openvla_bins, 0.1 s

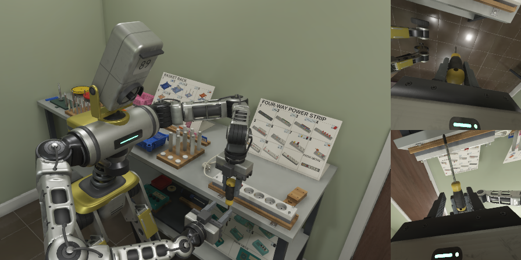R 84 259 937, 62 -33 72, -78 -30 54, 50. L 119 200 958, -4 90 44, 78 30 -54, 33. Base. Camera 793, 5 -89 -45

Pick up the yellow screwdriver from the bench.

128 128 128 128 128 128 117 128 123 134 128 127 128 53 128 128 128
